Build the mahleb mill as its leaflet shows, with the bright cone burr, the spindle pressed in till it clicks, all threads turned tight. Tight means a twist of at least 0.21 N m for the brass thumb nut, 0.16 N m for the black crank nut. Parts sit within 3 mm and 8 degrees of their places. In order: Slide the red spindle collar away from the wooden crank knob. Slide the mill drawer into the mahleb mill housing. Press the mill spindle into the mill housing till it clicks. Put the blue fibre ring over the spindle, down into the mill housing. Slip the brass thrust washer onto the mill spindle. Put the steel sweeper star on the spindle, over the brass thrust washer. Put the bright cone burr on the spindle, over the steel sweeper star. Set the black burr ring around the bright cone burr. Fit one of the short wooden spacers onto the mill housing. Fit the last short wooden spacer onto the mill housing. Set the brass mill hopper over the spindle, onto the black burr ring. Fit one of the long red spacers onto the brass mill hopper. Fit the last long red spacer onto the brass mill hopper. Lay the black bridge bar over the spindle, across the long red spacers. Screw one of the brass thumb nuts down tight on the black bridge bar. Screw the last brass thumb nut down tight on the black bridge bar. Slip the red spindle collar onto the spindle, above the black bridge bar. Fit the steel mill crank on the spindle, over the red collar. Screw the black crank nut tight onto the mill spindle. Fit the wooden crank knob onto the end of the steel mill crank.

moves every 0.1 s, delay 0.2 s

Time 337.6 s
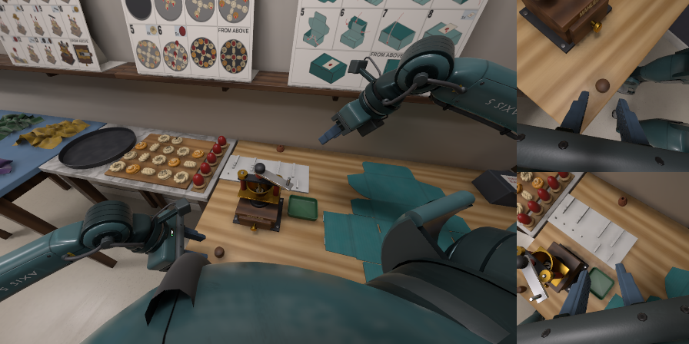C545 R543565346470587540580500559037e621537285 L462614293548587515530500405040e376571240 E480546

L509517503
L512521504
L512521504
L511520503
L509518503
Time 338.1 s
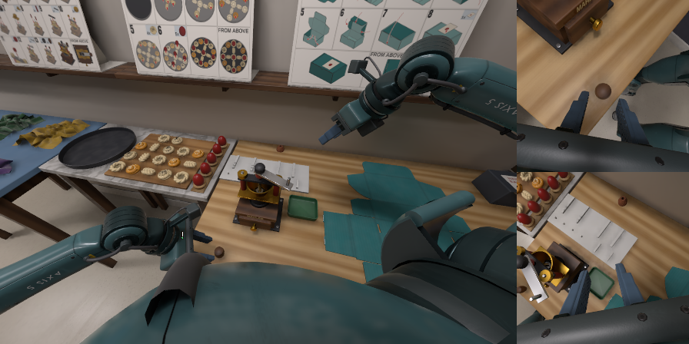C545 R543565346470587540580500559037e621536285 L467622295548587515530500404040e380576242 E480546

L508515503
L507512502
L504507501
hold
hold
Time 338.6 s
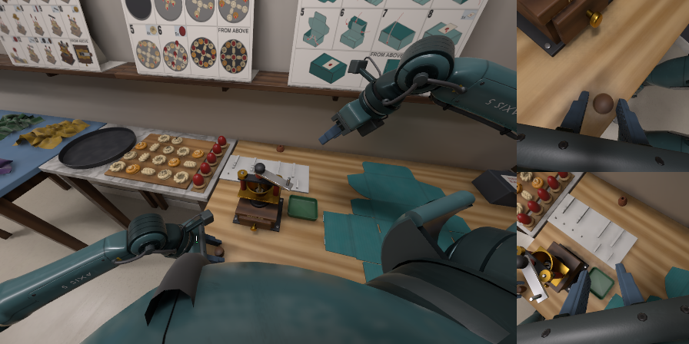C545 R543565346470587540580500559037e621536285 L471630296548587515530500405040e383580244 E480546

hold
L500500500500500500460
hold
hold
hold
hold
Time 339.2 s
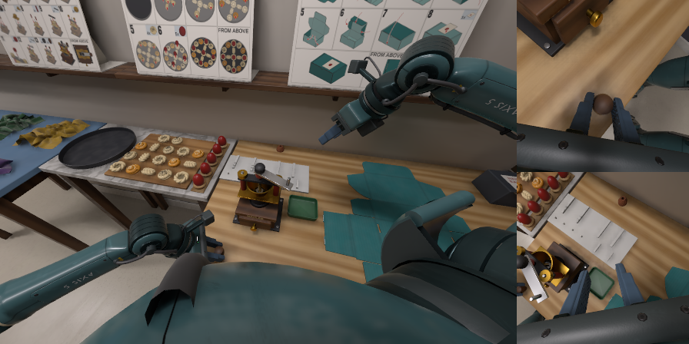C545 R543565346470587540580500559037e621536285 L471630296548587515530500405026e383580244 E480546

hold
L500489500
L502478501
L511470506500496500500
L522465511500493500500
L528462514500491500500e519494536
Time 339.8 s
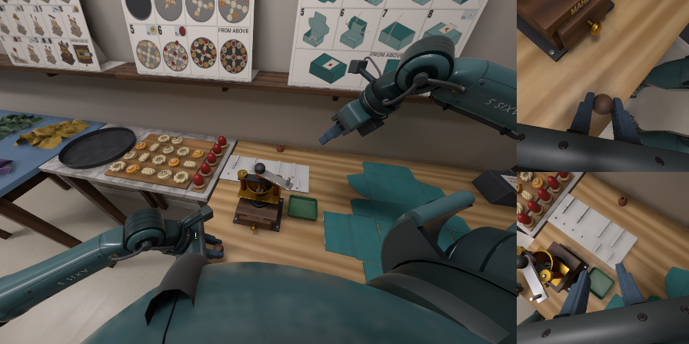C545 R543565346470587540580500559037e621537285 L473622297547587516532500405025e384579247 E480546

L530461515500491500500
L530461515500491500500
L530461515500490500500
L531461515500490500500
L531460515500490500500
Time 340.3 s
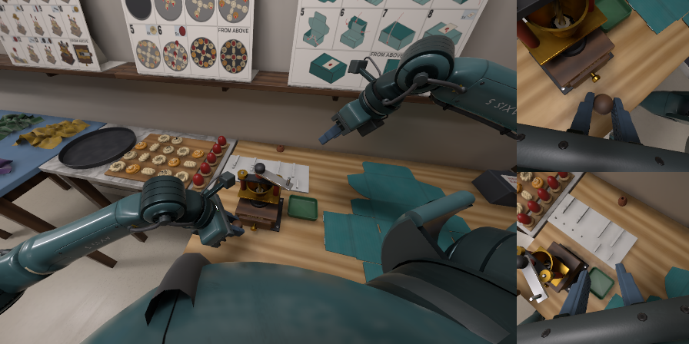C545 R543565346470587540580500559037e621536285 L488601305544587524548500412025e396575267 E480546

L530461515500490500500
L530461516501491500500
L529462515501491500500
L527464514500491500500
L522472510500493500500
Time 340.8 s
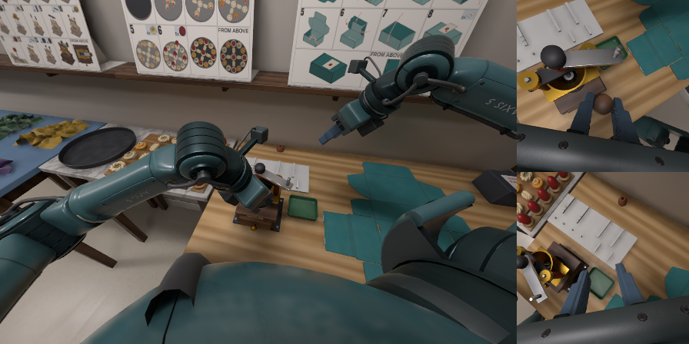C545 R543565346470587540580500559037e621536285 L505579313539587531563500422025e416563284 E480546

L515480507500495500500
L508490504
hold
hold
L499500500
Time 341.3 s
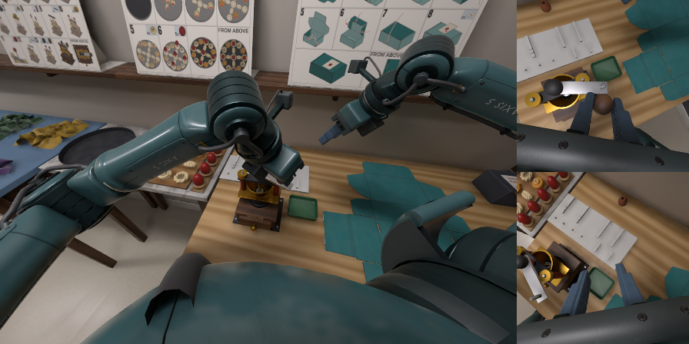C545 R543565346470587540580500559037e621536285 L512570317536587534569500427025e425556289 E480546

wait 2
L508502507501500501500
L515504513503500503500
L515506512503500504500
L510507509
L504510505
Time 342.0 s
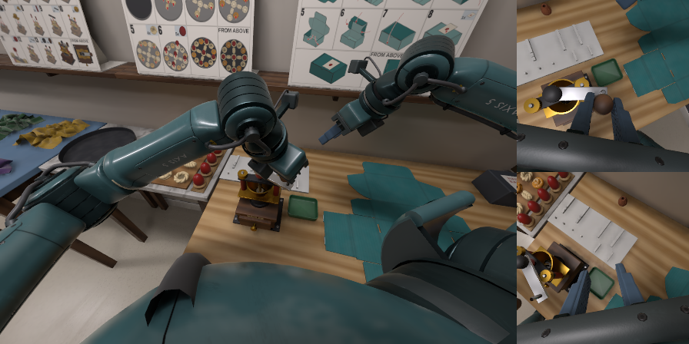C545 R543565346470587540580500559037e621536285 L516571320533587536568504427025e430554291 E480546

L501511501
L500508500
hold
hold
hold
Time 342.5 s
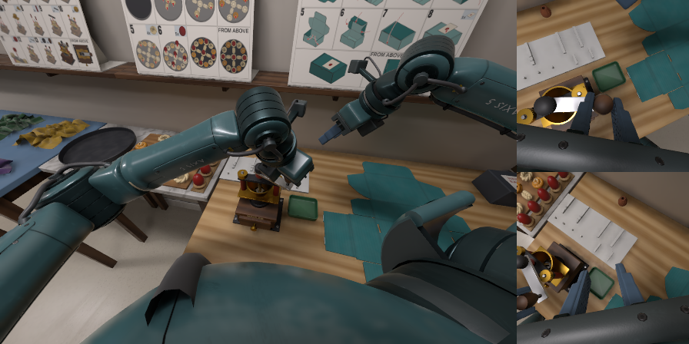C545 R543565346470587540580500559037e621536285 L517576322533587537568505427025e430556290 E480546

L499505500
L500510501
L501510503
L502507506
L504503509
L505501512
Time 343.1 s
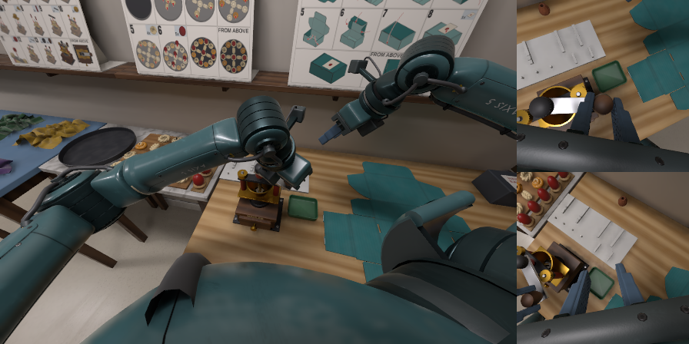C545 R543565346470587540580500559037e621536285 L517579323533587537568505427025e430558290 E480546

L505500513
L504499512
L502499507
hold
L500500500
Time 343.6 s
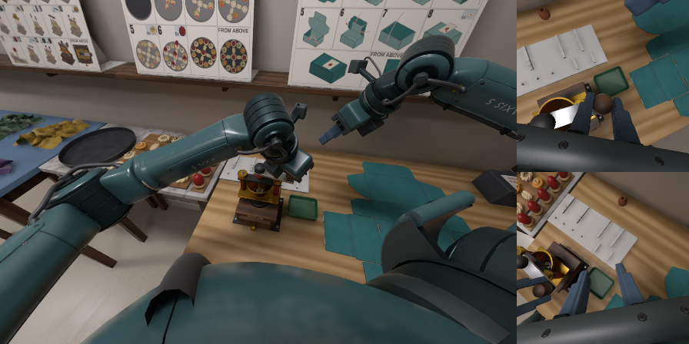C545 R543565346470587540580500559037e621536285 L520580328532587537568505427025e433557291 E480546

hold
hold
L500500501
L500500502
hold
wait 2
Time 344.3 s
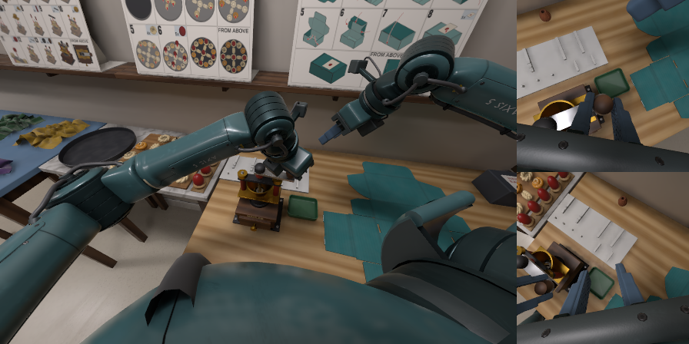C545 R543565346470587540580500559037e621536285 L520580329533587537568505427025e433557291 E480546

hold
L500500501500500500511
hold
hold
hold
L500498499
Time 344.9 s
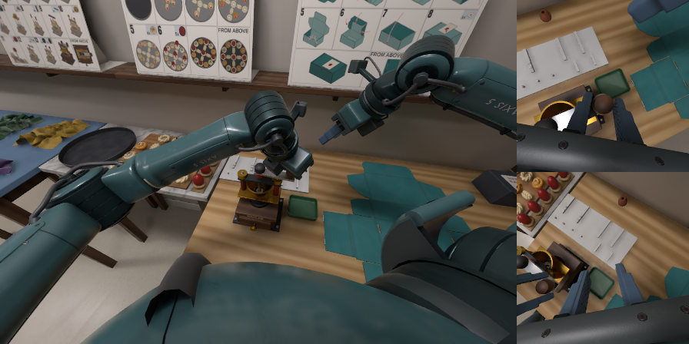C545 R543565346470587540580500559037e621536285 L520580329533587537568505427036e433557291 E480546

L497490496
L492483493
L480483489
L467487486e472503494
L456492484500497500500
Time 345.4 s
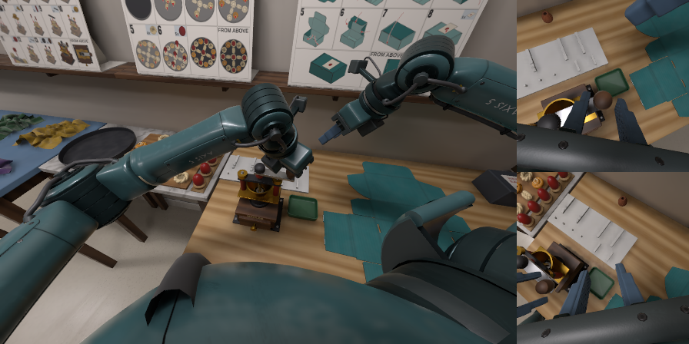C545 R543565346470587540580500559037e621537285 L517575327533587537568505427036e429554291 E480546

L450496483500494500500
L447497484500491499500
L446497485499488499500
L445498486499487499500
L445498486499486500500
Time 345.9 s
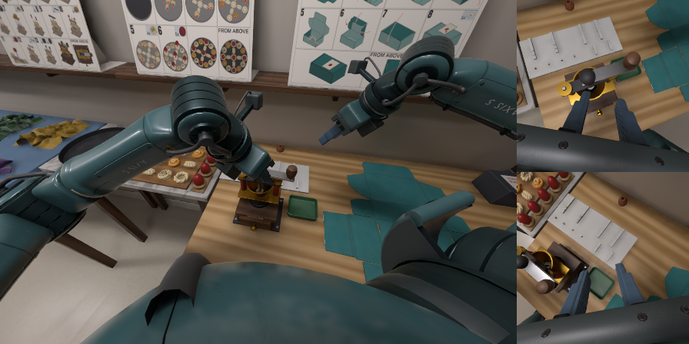C545 R543565346470587540580500559037e621537285 L493571319530586541575504435036e408558283 E480546

L445498486499486500500e459497471
L446498485499486500500e457491467
L445498485500486499500e460492462
L445497485500486499500e463496458
L445497486499486499500
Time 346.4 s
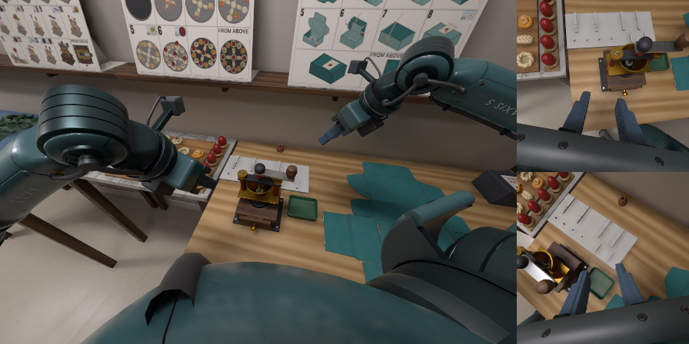C545 R543566346470587540580500559037e621537285 L463570311520586546589503455036e385556266 E480546

L446498486499486500500
L446498485499486500500
L446497485499486499500
L446497486499486499500
L446497486500487500500
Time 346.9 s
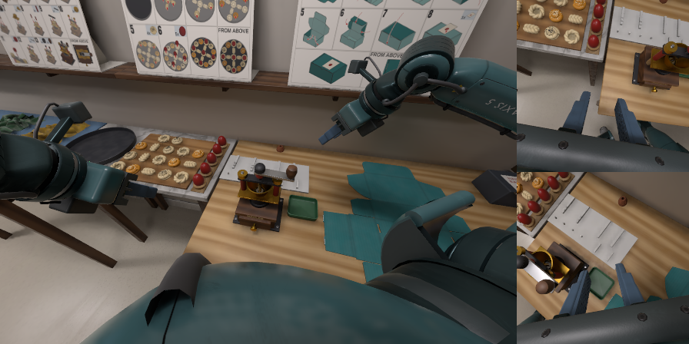C545 R543565346470587540580500559037e621537285 L434568303509586550598501480036e370554239 E480546

L446497486500488500500
L446497485499489500500
L448498485499492500500
L452499486500496500500
L461499489
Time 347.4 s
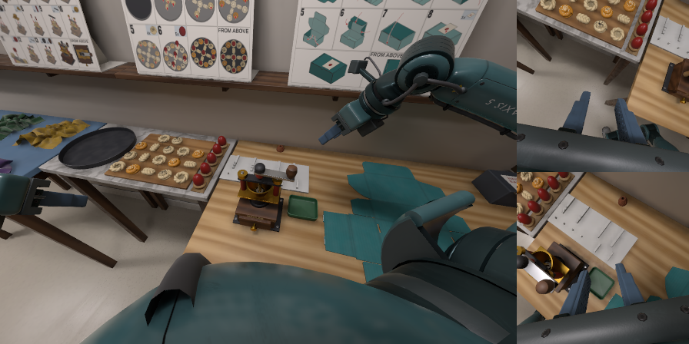C545 R543565346470587540580500559037e621537285 L405566295499587550600500502036e365545207 E480546

L472498492500499500500
L486499496
hold
hold
hold
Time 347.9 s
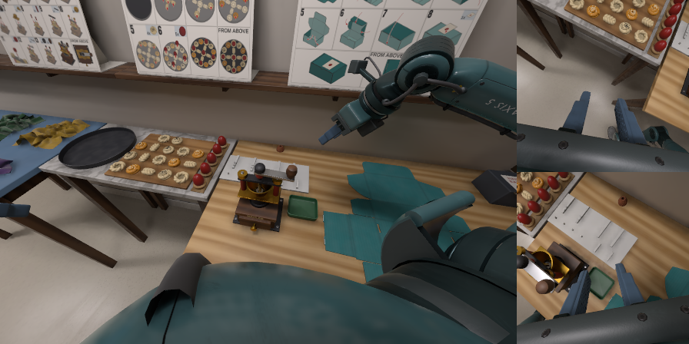C545 R543565346470587540580500559037e621537285 L390566291498587550600500504036e368537194 E480546

hold
hold
hold
hold
L499500500
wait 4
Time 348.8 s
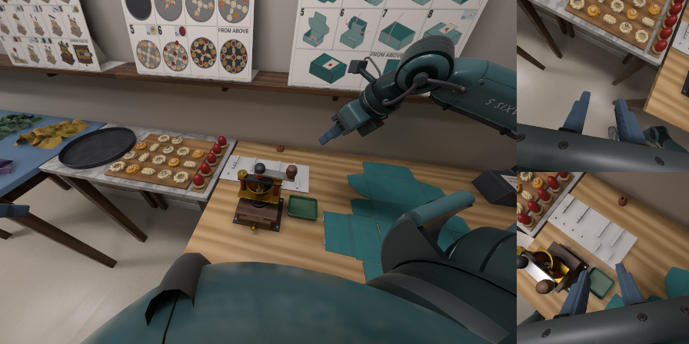C545 R543565346470587540580500559037e621537285 L389566291498587550600500505036e368537194 E480546

hold
hold
hold
hold
hold
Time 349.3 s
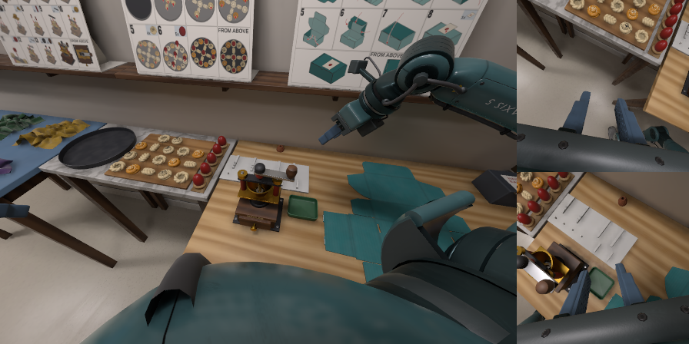C545 R543565346470587540580500559037e621537285 L389566291498587550600500505036e368537194 E480546

done
